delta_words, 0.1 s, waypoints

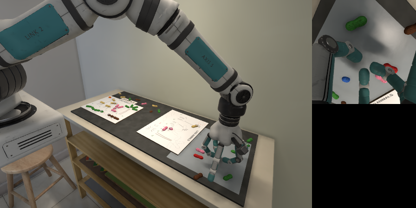R 241 409 429, 2 100 -2, -62 2 78, 20, tips 0 -18 133, 112 -36 129, 10 14 132, -11 15 132, -113 -36 129. Base. Camera 453, 1 43 90, 100 -3 0

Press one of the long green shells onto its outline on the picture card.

R right 6 down 19 near 64 tipaway 1 tipleft 1 open 1t500500500i500500500m500500501r500500501l500500500 B500500500
